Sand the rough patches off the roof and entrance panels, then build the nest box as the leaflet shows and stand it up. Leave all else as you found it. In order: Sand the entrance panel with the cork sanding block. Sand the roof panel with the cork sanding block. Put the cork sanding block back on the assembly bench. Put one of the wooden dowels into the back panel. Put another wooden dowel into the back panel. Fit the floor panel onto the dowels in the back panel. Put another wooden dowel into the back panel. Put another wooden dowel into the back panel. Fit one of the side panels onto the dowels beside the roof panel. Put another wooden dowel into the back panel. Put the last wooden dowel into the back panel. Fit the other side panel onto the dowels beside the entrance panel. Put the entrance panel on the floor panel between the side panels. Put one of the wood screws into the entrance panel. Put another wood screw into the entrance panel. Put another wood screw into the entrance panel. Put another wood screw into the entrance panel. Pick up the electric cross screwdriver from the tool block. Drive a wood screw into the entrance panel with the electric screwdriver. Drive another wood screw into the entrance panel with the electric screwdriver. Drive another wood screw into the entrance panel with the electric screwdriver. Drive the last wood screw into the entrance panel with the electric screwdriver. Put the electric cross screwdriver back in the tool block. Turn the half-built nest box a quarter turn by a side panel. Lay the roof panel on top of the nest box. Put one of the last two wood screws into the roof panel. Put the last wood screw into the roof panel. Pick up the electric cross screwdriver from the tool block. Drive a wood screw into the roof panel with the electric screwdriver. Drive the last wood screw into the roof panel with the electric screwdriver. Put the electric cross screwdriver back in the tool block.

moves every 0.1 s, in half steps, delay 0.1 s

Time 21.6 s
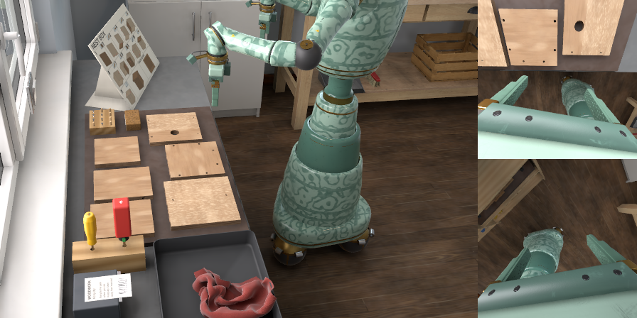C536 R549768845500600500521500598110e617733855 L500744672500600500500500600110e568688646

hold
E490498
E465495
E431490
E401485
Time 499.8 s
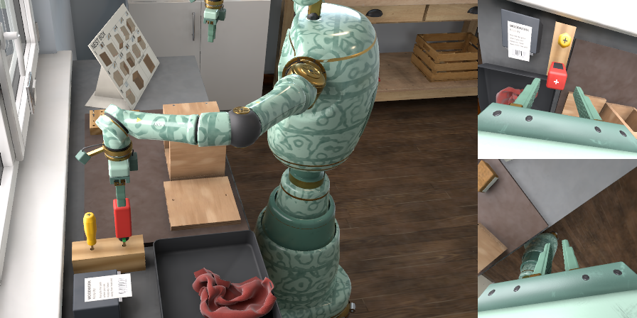C536 R494731753499600500516500599020e558667786 L445737530499600500479500598066e518678528

B500500501
B501500509
B503501525
B506502542
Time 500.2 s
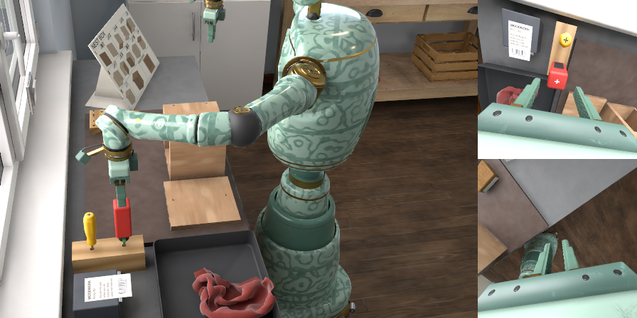C536 R492731751499600500515500599020e553668785 L447737527499600500477500597066e521678526

B508502555
B509502564
B509502567
B509502565
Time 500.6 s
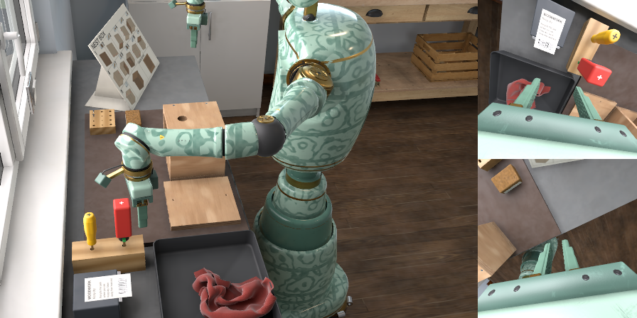C536 R473731734500600500498500600020e526667777 L466737506499600500461500592066e541678517

B508502558
B506502546
B504501529
hold
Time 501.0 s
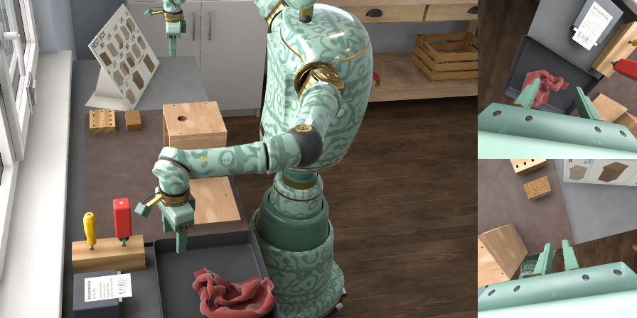C536 R458731715500600500483500599020e507667768 L486737489499600500448500585066e557678512

hold
L500498502498500500500
hold
hold
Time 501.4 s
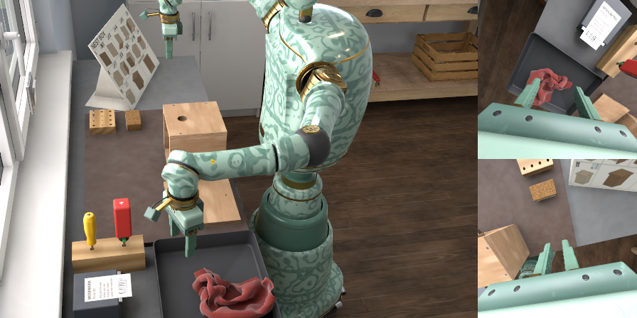C536 R458731715500600500482500598020e507667768 L488737489499600499447500585066e557678512

hold
hold
R498490489498482502526 L501470527500504500500
R497480475495462505500 L503446558500510500500
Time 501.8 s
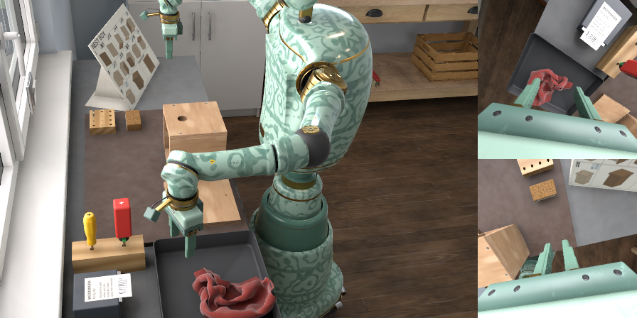C536 R458731714499600500481500598020e507667768 L488737489500600499447500585066e557677512

R497488467493452507500 L503458588500516500500
R497504467493448507500 L504484611500522498500
R495512464493446507500 L502500623500524498500
R493512464493444507500 L501502625502524498500
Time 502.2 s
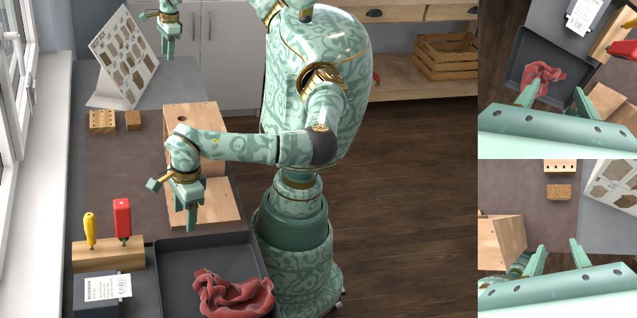C536 R457730708497600494447504585046e504669766 L488730509499600499458501591066e561676511

R495512464493446507500 L503502625502522498500
R495512464493446507500 L503500627502522498500e480480506
R497510465491446506500 L503500627502524498500e467476510
R497510465491446506500 L503500619502522498500
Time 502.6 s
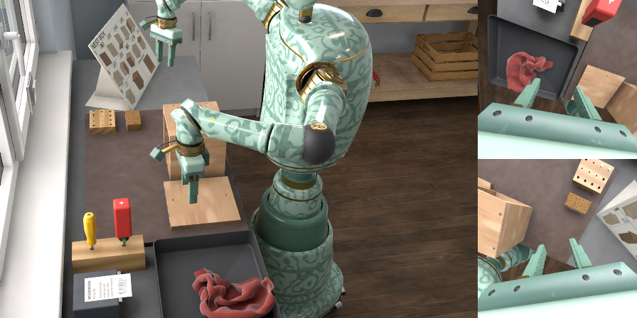C536 R455733701497599488421505562046e502671765 L489730531500600499471501596066e559675512

R497512463491446506500 L503502576502514500500
R497512463493446505500 L502502529
R498510461491446504500
R499510463491446502500e481508482
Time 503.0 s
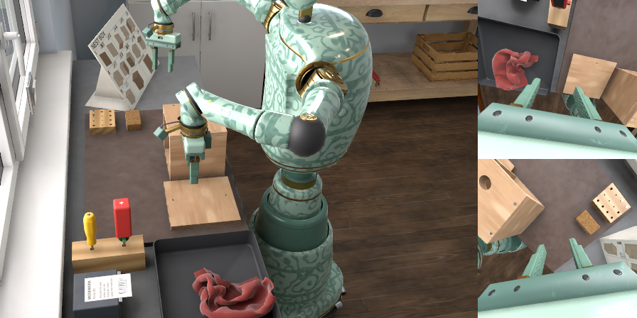C536 R454736692501598480402506521046e496675761 L489730547499600500482500598066e554672513

R498512467491446502500
R498512467492446500500
R499512465492444500500
R499512463492444498500
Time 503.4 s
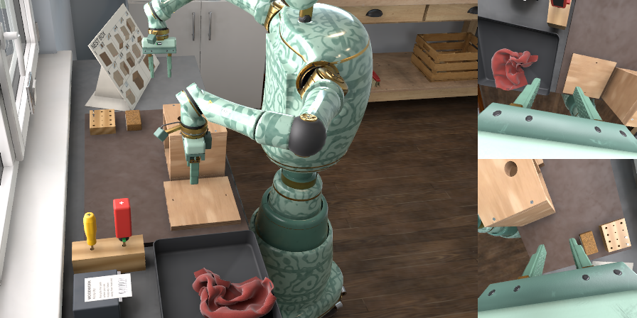C536 R454738685511596475402506481046e491677755 L489730548500600500482500598066e554672513

R501512465492446498500
R501512465492446498500
R500512467493446496500
R500512467493446495500
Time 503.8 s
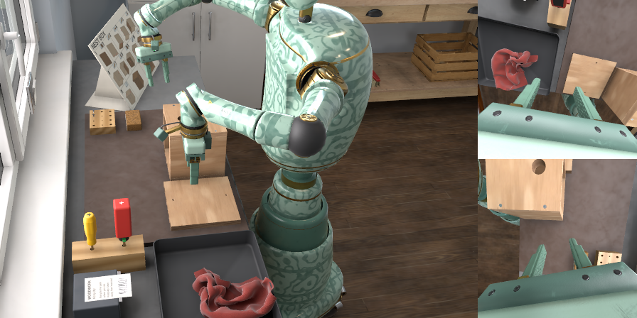C536 R454740678521595476415505448046e486680749 L489730547500600500482500598066e554672513

R502512468493446495500e470512445
R502512470495446495500e473506442
R500510471495446495500e474514438
R500510469495446493500e477518434
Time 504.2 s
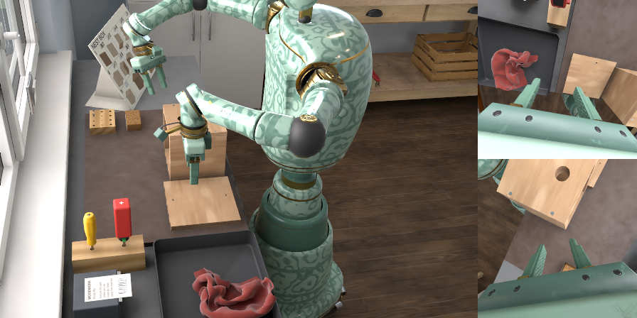C536 R453743671536592484447506416046e479684734 L489730547500600500482500598066e554672513

R500512469495446493500e481516433
R500512469495446493500e484512429
R500512471495446493500
R499514473495446493500
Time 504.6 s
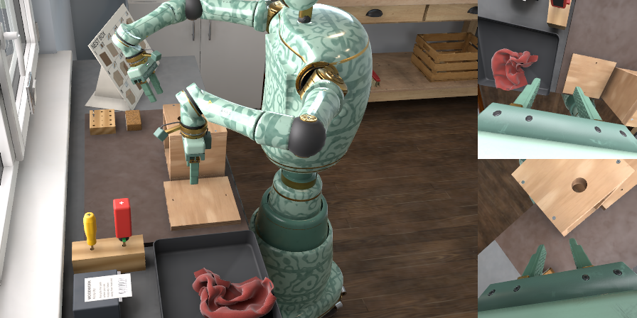C536 R453746665546589496484504401046e475687719 L489730547500600500482500598066e554672513

R499520473495448495500
R499526475495454495500
R499520485498472498500
R501508496500490500500
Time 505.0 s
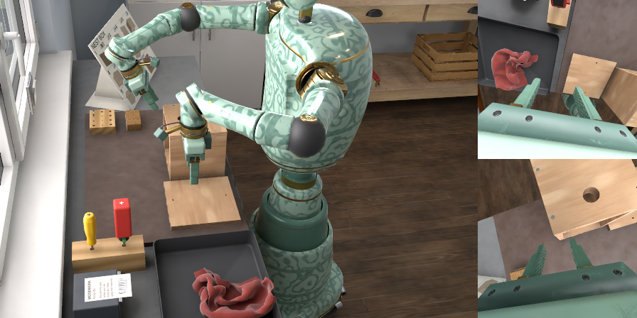C536 R452750659549586510520500402046e474691706 L489730547500600500482500598066e554672513

hold
hold
R520528504500498500500
R539558508500496500500
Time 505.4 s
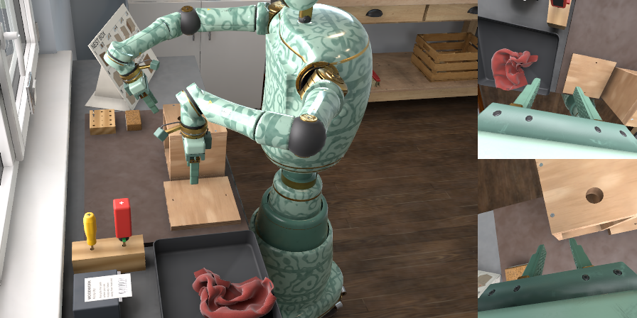C536 R453751659549587510521500402046e474693707 L489730548500600500482500598066e554672513

R545570511
R536560511
R527546507
R520532504
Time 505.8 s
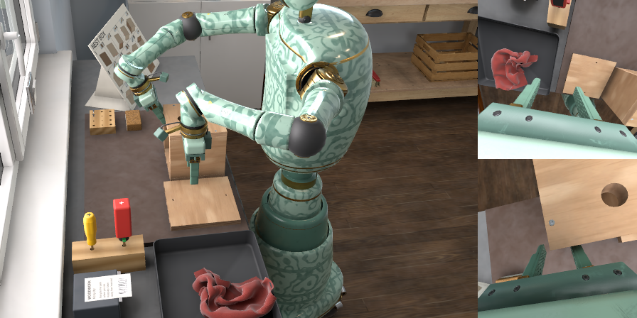C536 R460763661549587511523500403046e475700712 L489730548500600500482500598066e554672513

R510516502
hold
hold
R502500500500500500460
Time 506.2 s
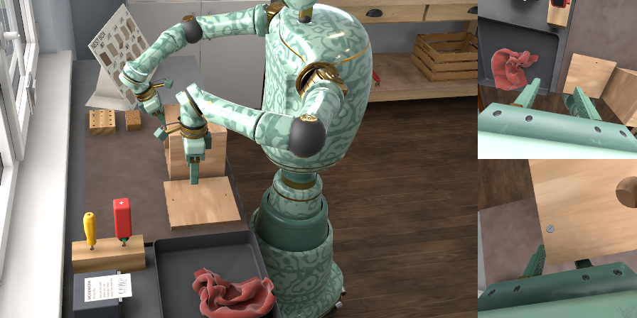C536 R463768661549587511523500403046e476703714 L489730547500600500482500598066e554672513

R502500500500500500460
R502498500500500500469
R500498502
hold
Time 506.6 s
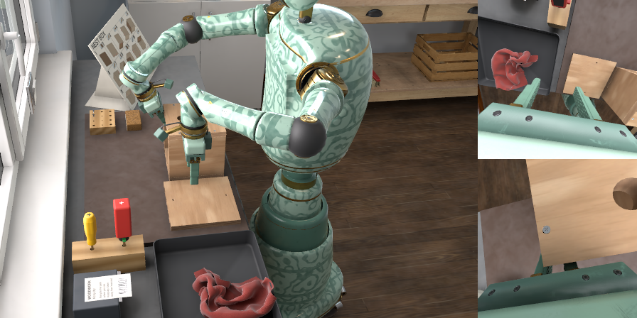C536 R463768661549587512523501403018e476702713 L489730547500600500482500598066e554672513

hold
hold
R504494503495500503500
R507488504495498505500
R513480505494498509500
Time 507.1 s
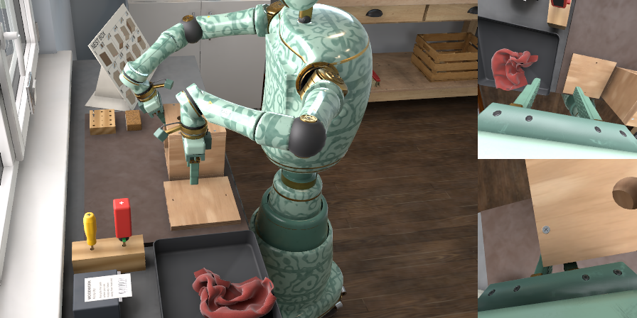C536 R463767662548587512522501402018e476702715 L489730547500600500482500598066e554672513

R517474506493498513500
R525470515493504515500e505476556
R530468524493510515500
R523468529493516513500
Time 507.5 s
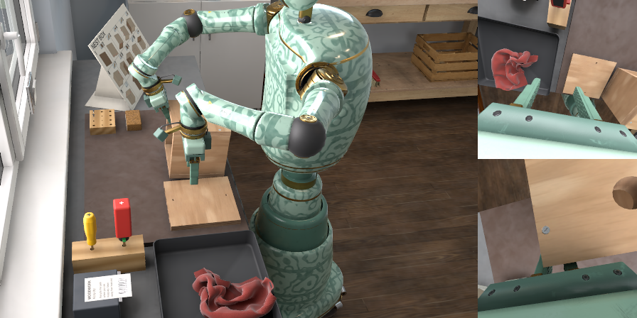C536 R467763664537593508519501402018e477698726 L489730547500600500482500598066e554672513

R506470530494520511500
R482470529496524509500
R462468527496526509500
R444462525496526511500
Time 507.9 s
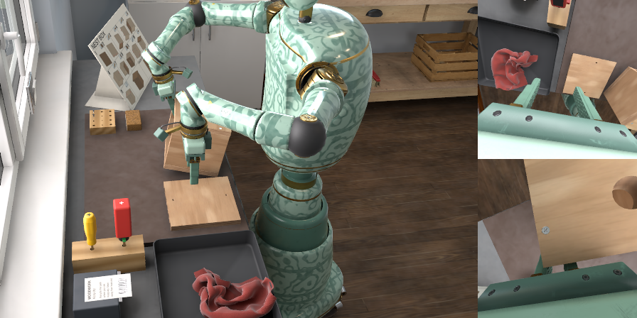C536 R468760669528596503506502400018e479695734 L489730548500600500482500598066e554672513

R436464524494524511500
R430468523494522511500
R431474521494518509500 L502498500
R429476520496514509500
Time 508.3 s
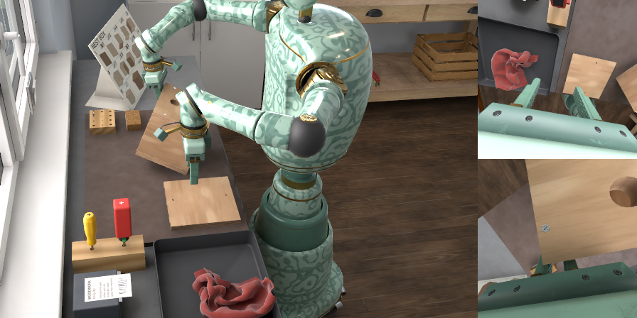C536 R455755675518598500489502401018e480692738 L489730547500600500482500598066e554672513

R426476522496512509500
R426476522498512512500
R429478520497512514500
R434478523499514516500
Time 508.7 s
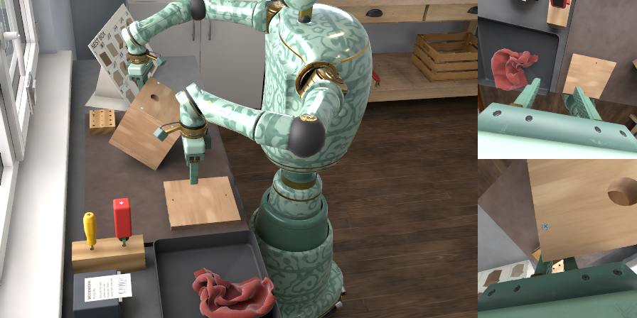C536 R439752680510600500481502402018e480691736 L489730547500600500482500598066e554672513

R444476525501518516500
R469476520501522516500
R498478512499524514500
R526482501498524510500
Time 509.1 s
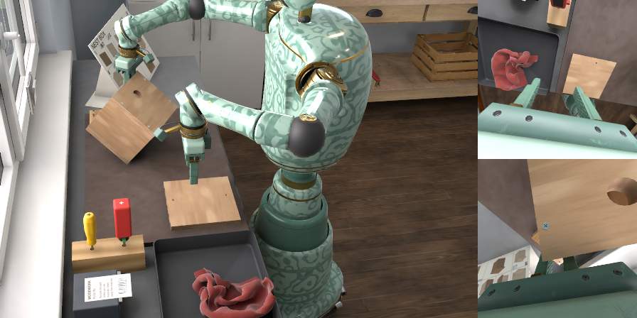C536 R427749685497600503468502405018e479689735 L489730548500600500482500598066e554672513

R545482491495526505500
R555484482494528501500
R556484477492528498500
R555484472492528498500
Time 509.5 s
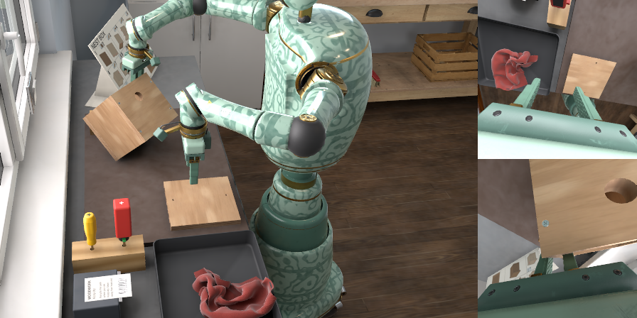C536 R436747684492599507448502415018e481686739 L489730547500600500482500598066e554672513

R551486468490526498500
R548488465490528498500e497484493
R545490460492528500500e496484489
R541490457492528500500e493486482
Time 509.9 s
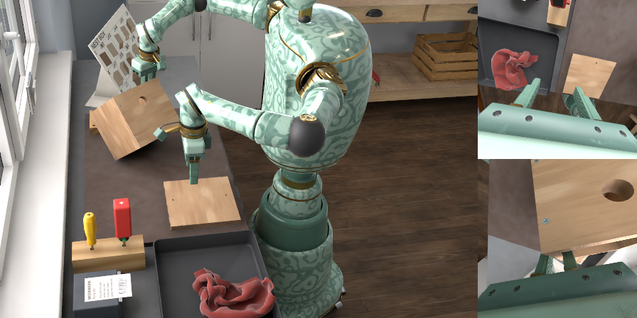C536 R444747678494599508433502426018e480683738 L489730548500600500482500598066e554672513

R538492455492528500500e492490478
R532494453492526500500e491492474
R526496450493526503500e490492467
R525498448493526503500e489490461
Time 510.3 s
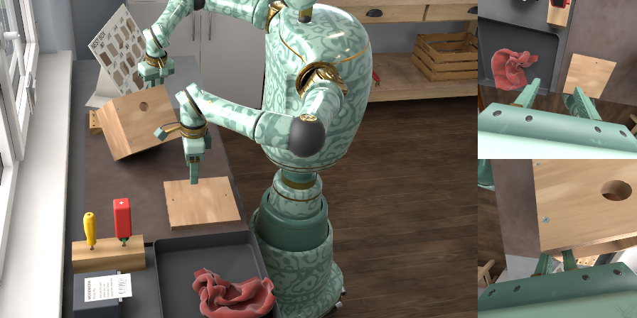C536 R452746670496600509418502442018e478680732 L489730548500600500482500598066e554672513

R521504445494526501500
R516506440494526501500
R512512439494530501500
R506516438492528500500
